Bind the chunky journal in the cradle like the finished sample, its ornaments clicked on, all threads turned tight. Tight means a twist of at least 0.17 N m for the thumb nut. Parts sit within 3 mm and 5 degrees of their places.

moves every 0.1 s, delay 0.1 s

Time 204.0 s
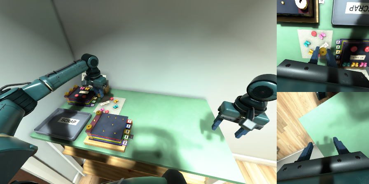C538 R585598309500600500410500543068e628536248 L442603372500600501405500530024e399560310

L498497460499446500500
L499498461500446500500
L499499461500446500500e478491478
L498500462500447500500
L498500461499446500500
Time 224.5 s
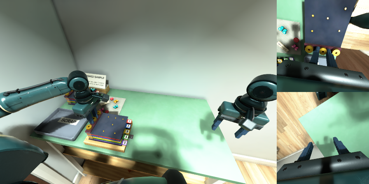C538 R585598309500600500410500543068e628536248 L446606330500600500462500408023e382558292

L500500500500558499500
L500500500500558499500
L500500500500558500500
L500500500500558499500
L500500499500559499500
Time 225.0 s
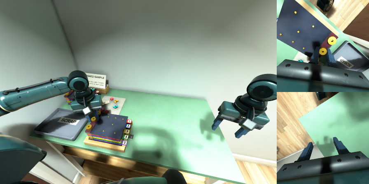C538 R585598309500600500410500543068e627536248 L446606330500600500401500489023e382557292

L500500499500558499500
L500500500500558500500
L500500500500558500500
L500500500500558500500
L500500500500559499500
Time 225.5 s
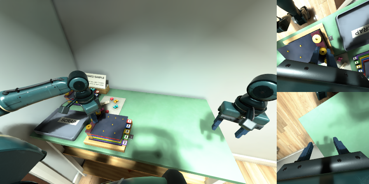C538 R585598309500600500410500543068e627536248 L447606330500600500442500581023e382557292

L500500500500558499500
L500500500500558500500
L500500500500558500500e500496501
L500500500500559500500
L500500500500559499500
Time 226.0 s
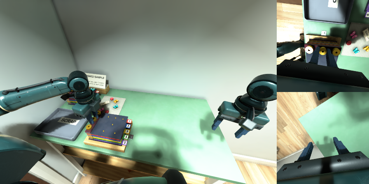C538 R585598309500600500410500543068e628536248 L447606330500600500543500590023e382556292

L500500500500559499500
L500500500500558499500
L500500501500558500500
L500500501500558500500
L500500500500558499500
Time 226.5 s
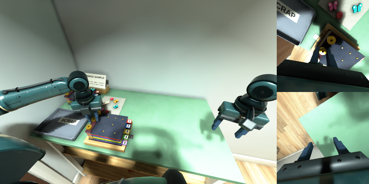C538 R585598309500600500410500543068e628536248 L447606330500600500600500506023e382556292

L500500500500558499500
L500500500500554499500
L500500500500535500500
L500500500500513500500
hold
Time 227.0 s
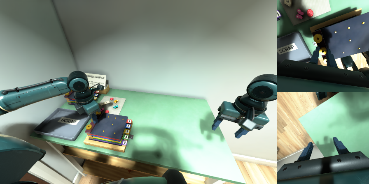C538 R585598309500600500410500543068e628536248 L446606330500600500571500430023e382556292

hold
L500500500500498500506
L500500500500492500500
L500500500500474500500
L500500500500455500500
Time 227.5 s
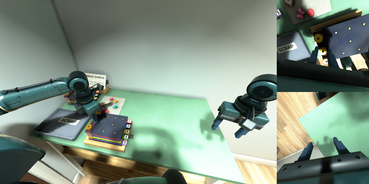C538 R585598309500600500410500543068e627536248 L446606330500600500582500443029e381556292

L500500500500445500500e500499500
L500500500500443500500
L500500500500443501500
L500500500500444501500
L500500500500444500500
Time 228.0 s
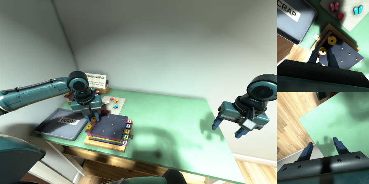C538 R585598309500600500410500543068e628536248 L446606330500600500595500530029e382556292

L500500500500444500500
L500500500500443501500
L500500500500444501500e500498501
L500500500500444500500
L500500500500444500500
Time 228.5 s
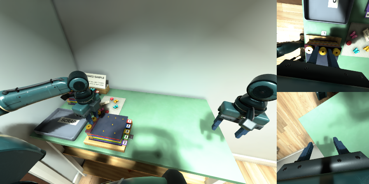C538 R585598309500600500410500543068e627536248 L446606330500600500513500599029e381555292

L500500500500443500500
L500500500500444501500
L500500500500444501500
L500500500500443500500
L500500500500443500500
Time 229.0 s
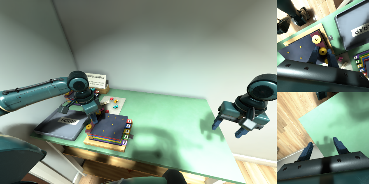C538 R585598309500600500410500543068e627536248 L446606330500600500428500570029e382556292

L500500500500443500500
L500501500500444501500
L500500500500444501500
L500500500500444500500e500498500
L500500500500444500500
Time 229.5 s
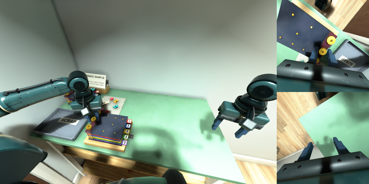C538 R585598309500600500410500543068e627536248 L446606330500600500404500474029e382557292

L500500500500444500500
L500500500500443500500
L500500500500444501500
L500500500500447501500
L501500500500462500500
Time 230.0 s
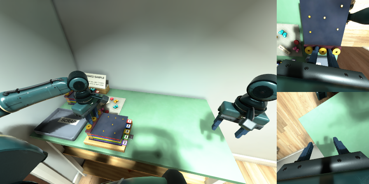C538 R585598309500600500410500543068e628536248 L446606330500600500473500404029e382557292

L500500500500481500482
L500500500500492500500
hold
hold
hold
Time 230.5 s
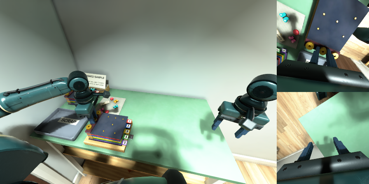C538 R585598309500600500410500543068e628536248 L446606330500600500500500400022e382558292

hold
L500500500500521500500
L500500500500542500500
L500500500500550499500
L500500500500550499500e499494500
L500500500500551499500
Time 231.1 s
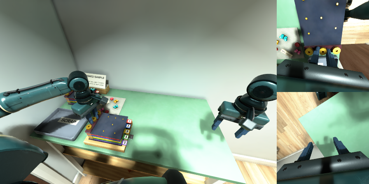C538 R585598309500600500410500543068e627536248 L446606330500600500446500416022e382558292

L500500500500551499500
L500500500500551499500
L500500500500551499500
L500500500500551499500
L500500500500551499500
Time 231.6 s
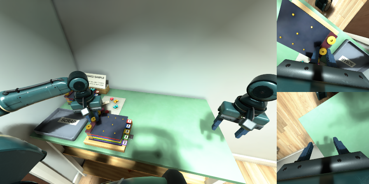C538 R585598309500600500410500543068e627536248 L446606330500600500400500493022e382557292

L500500500500552499500
L500500500500550499500
L500500500500546500500
L500500500500540500500
L500500500499538500500
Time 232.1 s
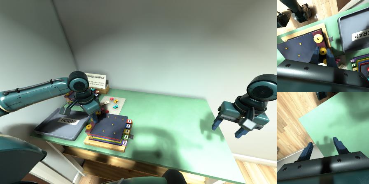C538 R585598309500600500410500543068e628536248 L447606330500600500436500577022e382557292

L500500500499538500500
L500500500500537499500
L500500500500537499500
L500500500499538499500
L500500500500538500500
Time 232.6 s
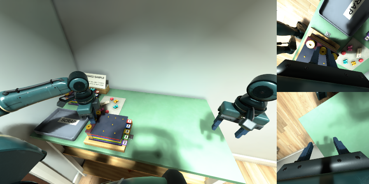C538 R585598309500600500410500543068e627536248 L447606330500600500493500600022e382557292

L500500500500537500500
L500500500500537500500
L500500500500537500500
L500500500500537499500e500497500
L500500500500538499500
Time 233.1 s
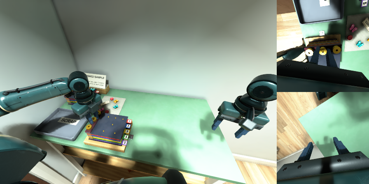C538 R585598309500600500410500543068e628536248 L447606330500600500558500582022e382557292

L500500500500538500500
L500500500500537500500
L500500500500537500500
L500500500499537499500
L500500500499538499500
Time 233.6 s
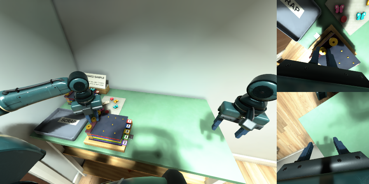C538 R585598309500600500410500543068e628536248 L447606330500600500596500527022e382556292

L500500500500538500500
L500500500500535500500
L500500500500522499500
hold
hold
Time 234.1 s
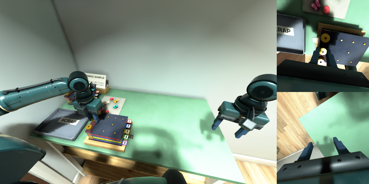C538 R585598309500600500410500543068e627536248 L446606330500600500596500473022e382556292

hold
L500500500500498500510
L500500500500492500507
L500500500500473500500
L500500500500454500500e500498500
L500500500500445500500
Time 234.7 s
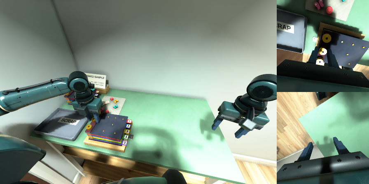C538 R585598309500600500410500543068e628536248 L446606330500600500599500490029e382556292

L500499501500444500500
L500500500500443501500
L500500500500442501500
L500500500500443501500
L500500500500444500500
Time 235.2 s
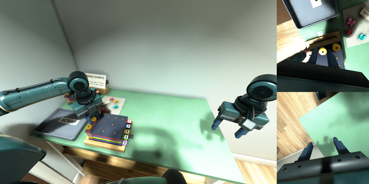C538 R585598309500600500410500543068e627536248 L446606330500600500560500580029e382556292

L500500500500443500500
L500500500500443501500e499499500
L500500500500443501500
L500500500500443501500
L500500500500443500500
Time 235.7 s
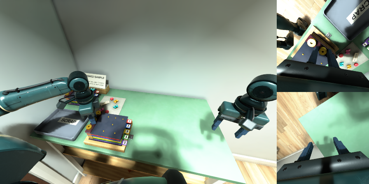C538 R585598309500600500410500543068e627536248 L446606330500600500461500592029e382556292

L500500500500443500500
L500500500500443501500
L500500500500443501500
L500500500500443500500
L500500500500443500500e498496499
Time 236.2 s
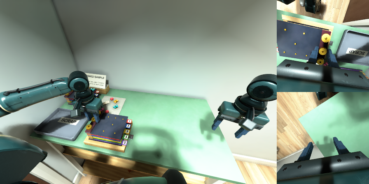C538 R585598309500600500410500543068e627536248 L446606330500600500400500502029e382557292

L500500500500444500500
L500500500500443501500
L500500499500443501500
L500500500500446501500
L500500500500462500500
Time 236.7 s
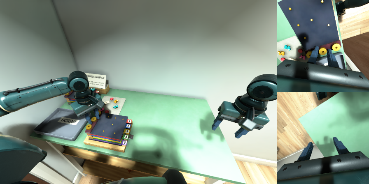C538 R585598309500600500410500543068e628536248 L446606330500600500439500421029e382557292

L500500500500481500482
L500500500500492500500
hold
hold
L501500500500500500500
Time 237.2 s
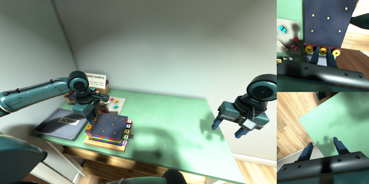C538 R585598309500600500410500543068e628536248 L446606330500600500473500404022e382557292

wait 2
L501500500500517500500
L500500500500533499500
L500500500500540499500
L500500500500540499500
L500500500500540500500
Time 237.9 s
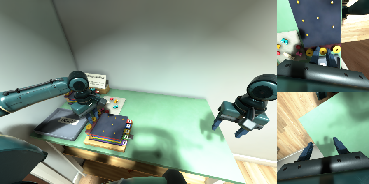C538 R585598309500600500410500543068e627536248 L446606330500600500434500425022e382557292

L500500500500540499500
L500500500500540499500
L500500500500540499500
L500500500500540500500
L500500500500540499500
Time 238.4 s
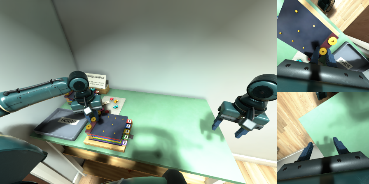C538 R585598309500600500410500543068e627536248 L446606330500600500401500489022e382557292

L500500500500540499500
L500500500500540499500
L500500500500540499500
L500500500500540499500e500497500
L500500500500540500500
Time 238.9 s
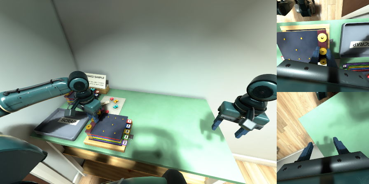C538 R585598309500600500410500543068e627536248 L447606330500600500419500559022e382557292

L500500500500540500500
L500500500500540499500
L499500500499540499500
L499500500499540500500
L499500500500540500500
